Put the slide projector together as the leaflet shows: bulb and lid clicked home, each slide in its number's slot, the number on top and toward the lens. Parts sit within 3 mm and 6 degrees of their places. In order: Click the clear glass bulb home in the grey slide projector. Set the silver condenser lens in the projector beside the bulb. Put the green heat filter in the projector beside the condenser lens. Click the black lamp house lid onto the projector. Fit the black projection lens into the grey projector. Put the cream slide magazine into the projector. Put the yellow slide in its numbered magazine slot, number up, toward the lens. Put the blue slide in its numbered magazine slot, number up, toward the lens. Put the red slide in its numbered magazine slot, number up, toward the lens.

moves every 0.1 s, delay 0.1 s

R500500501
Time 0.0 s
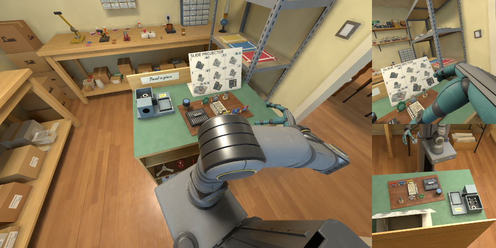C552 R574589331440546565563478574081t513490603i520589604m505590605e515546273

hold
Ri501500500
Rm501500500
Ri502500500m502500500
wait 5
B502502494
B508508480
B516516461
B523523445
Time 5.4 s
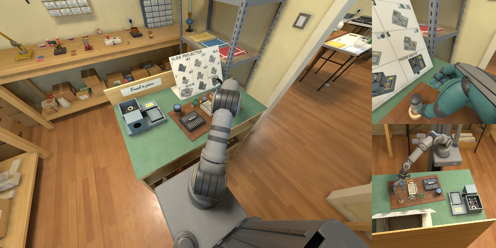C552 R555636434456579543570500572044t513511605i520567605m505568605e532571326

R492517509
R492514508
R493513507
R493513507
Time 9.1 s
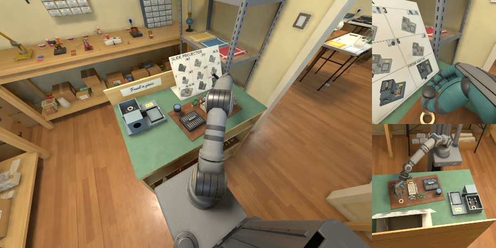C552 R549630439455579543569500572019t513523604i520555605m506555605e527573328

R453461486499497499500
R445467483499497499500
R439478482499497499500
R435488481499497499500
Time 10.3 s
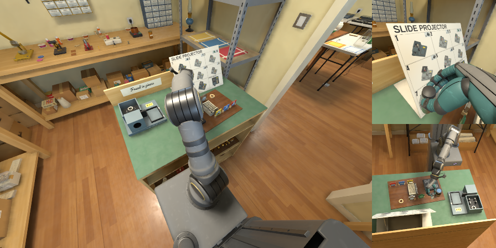C552 R488615421453580537561499579019t513523604i520555605m505554605e498557307

R433500480500497499500
R433500480500497499500
R433499480499497500500
R434500480499497500500
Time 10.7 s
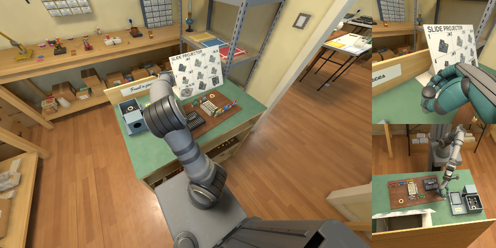C552 R466616414453581535558498581019t513523604i520555605m505554605e486559300

R434500480500497500500
R434500480500496499500
R434500481500496499500
R434499481
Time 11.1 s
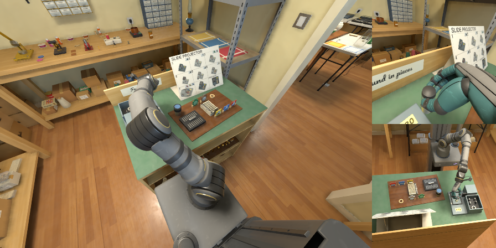C552 R443615407452581533555498584019t513523604i520555605m505554605e476564295

R434500481500497500500
R435501481500497500500
R440509482500496500500
R449517485500497499500
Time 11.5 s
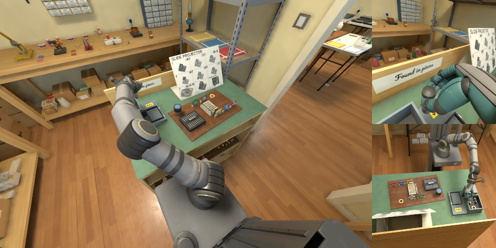C552 R420616400452582531552498585019t513523604i520555605m505554605e468572292

R464525489
R478527493500498500500
R491527497
R497524499
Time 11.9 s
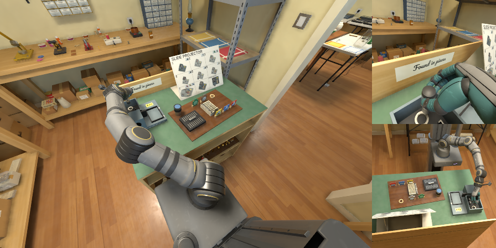C552 R408624397452582530550497587019t513523604i520555605m505554605e463580293

R501517501
R501508501
hold
hold
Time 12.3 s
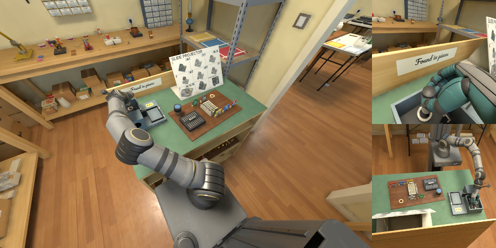C552 R408629397451582530549498587019t513523604i520555605m505554605e461583293

hold
hold
hold
R502499501i498491497m500493497
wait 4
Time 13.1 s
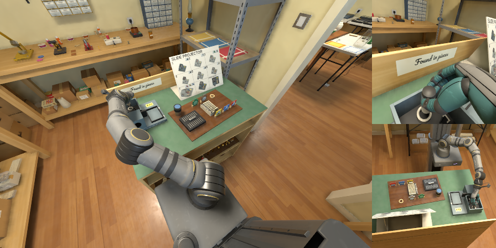C552 R408629397451582530549498587019t513522604i520555605m505554605e461583293

R500504500500500501500
R500508500500500502500
R500511500
R501510500
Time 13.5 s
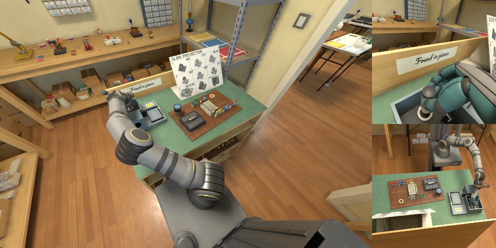C552 R408631397450581530549498587019t513522604i520555605m505554605e461583293

R501509500
R501508500
R501507500
R501505501
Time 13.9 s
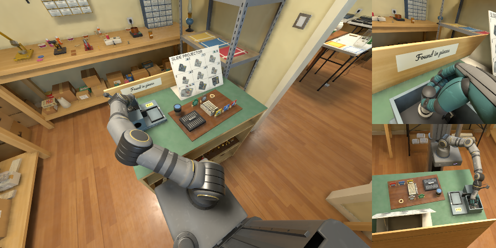C552 R408634396450581530549498587019t513522604i520555605m505554605e461584293

R501503501
hold
hold
hold
R501503500t503519494i499490497m499492497
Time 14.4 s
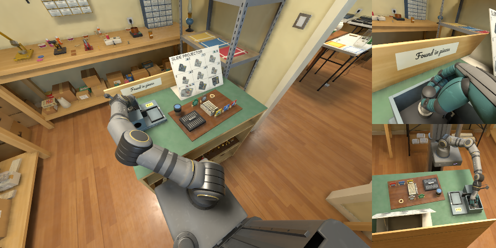C552 R408635397450581530549498587019t513522604i520555605m505554605e460585293

R501507500t504527489i498486495m499488495
R501511500t504528489
R501511500t503529489i498485495m500487495
R501509500t503528489
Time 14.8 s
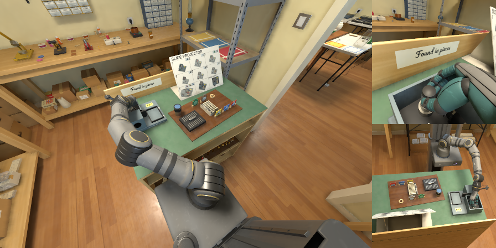C552 R408637397450581530549498587018t514523604i520555605m505554605e460585293

hold
hold
hold
R500504501t500527489
